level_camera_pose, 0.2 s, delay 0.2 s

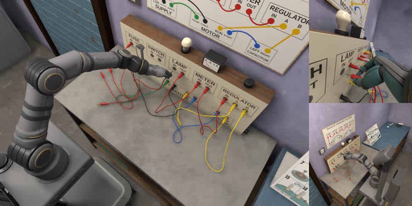R 57 744 583, 54 77 33, 75 -26 -60, 2, tips 14 29 104, 14 50 105, 6 38 53. Base. Camera 1739, 0 86 51, 100 0 0
R514686396554577533575474440002t500500500i500500500m500500500 B500500500

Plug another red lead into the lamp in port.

R515685397554577533574474438000t500508498i501492497m500500501
